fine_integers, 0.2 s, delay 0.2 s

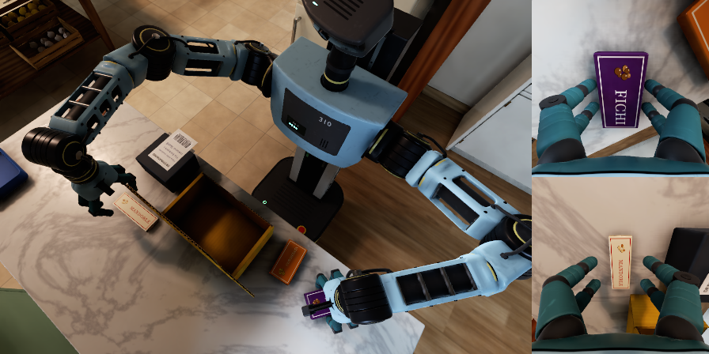R 580 -263 986, 0 0 -100, -100 -4 0, 59, tips 19 -38 131, 19 38 131, -19 38 131, -19 -38 131. L 434 296 915, 0 0 -100, -61 -79 0, 63, tips 19 39 131, 19 -40 131, -19 -40 131, -19 40 131. Base. Camera 553 165 1616, -35 -25 -90, -62 78 3
57996,-26263,98554,-22703,21709,-29,5918,1859,-3770,13080,1857,3769,13127,-1857,3774,13121,-1857,-3779,13121,43387,29636,91530,29712,-10134,-11,6266,1857,3909,13106,1857,-3977,13102,-1857,-3978,13101,-1857,3985,13098,0,0,0

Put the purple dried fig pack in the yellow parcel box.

57990,-26269,98552,-22706,21709,-33,5963,1858,-3775,13075,1857,3858,13129,-1857,3771,13104,-1857,-3863,13128,43425,29581,91482,29713,-10132,0,3745,1857,2076,12884,1857,-1444,12719,-1857,-1432,12716,-1857,1389,12717,-13,8,1
